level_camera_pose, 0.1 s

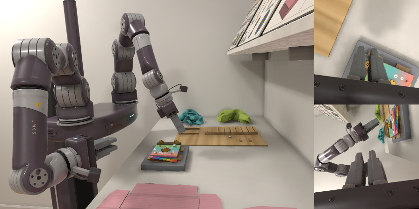R -141 209 658, 59 -2 81, 1 100 1, 12. L 77 257 944, 43 90 2, 5 0 -100, 12. Base. Camera 356, -1 16 99, 100 6 0
R465552414559498581501600501012 L519564486543590502505500400012 B500500500

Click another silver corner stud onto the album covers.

L505566481542591502505500400000
